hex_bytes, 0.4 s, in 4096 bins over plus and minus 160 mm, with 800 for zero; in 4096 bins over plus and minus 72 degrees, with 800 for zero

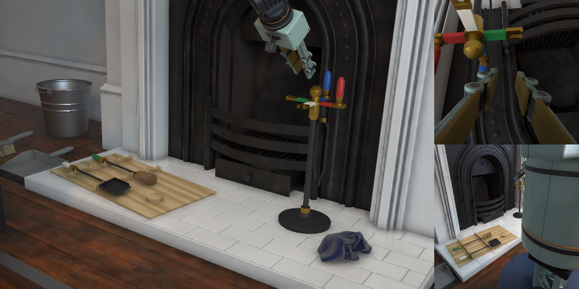R 271 248 1607, 44 65 62, -72 -16 68, 36. Base. Camera 794, 1 30 95, 100 -3 0

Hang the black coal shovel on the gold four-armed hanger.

B3AC0C8A38217BB9FBCBA800800800
